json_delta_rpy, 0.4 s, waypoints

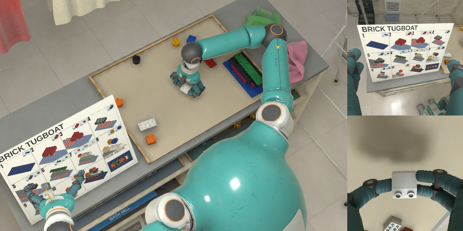R 438 -201 64, 1 1 -100, -97 -26 -1, 27, tips 0 -23 129, 12 21 130, -12 20 130. L 328 426 379, 73 -37 -58, -38 -92 11, 126, tips 0 75 145, 12 -74 147, -12 -74 147. Base. Camera -225 591 1720, 32 -36 -87, -68 -73 5

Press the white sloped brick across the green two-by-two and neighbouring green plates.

{"right": {"position": {"x": -34.2, "y": -61.4, "z": 2.4}, "rotation": {"roll": 0.0, "pitch": 0.3, "yaw": -28.9}, "grip": 0.10, "thumb": {"thumb_x": 0.0, "thumb_y": 5.6, "thumb_z": -2.3}, "index": {"index_x": 0.0, "index_y": -4.2, "index_z": -1.3}, "middle": {"middle_x": 0.0, "middle_y": -5.0, "middle_z": -1.7}}, "left": {"position": {"x": -0.1, "y": 0.3, "z": -0.1}}, "base": {"forward": 0.1, "left": -0.1, "turn_left": 0.0}}
